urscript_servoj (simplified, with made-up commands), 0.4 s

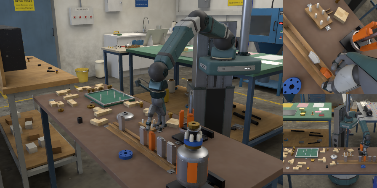R joints 43 64 62 54 -171, 529 -467 115, 37 -47 -80, -49 63 -60, 24, tips 15 39 125, 24 76 99, 4 78 104. Torso joints 732. Base. Camera 1526 -570 569, -95 7 -29, 8 100 -2
servoj([0.7527, 1.1244, 1.0748, 0.9431, -2.9852])
rq_move(192)
set_thumb([0.015, 0.039, 0.125])
set_index([0.024, 0.076, 0.099])
set_middle([0.004, 0.078, 0.104])
set_torso([0.732])
set_base([0.000, 0.000, 0.0000])

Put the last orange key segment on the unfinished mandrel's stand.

servoj([0.7527, 1.1337, 1.0735, 0.9343, -2.9834])
rq_move(194)
set_index([0.024, 0.077, 0.099])
set_base([0.000, 0.000, 0.0003])
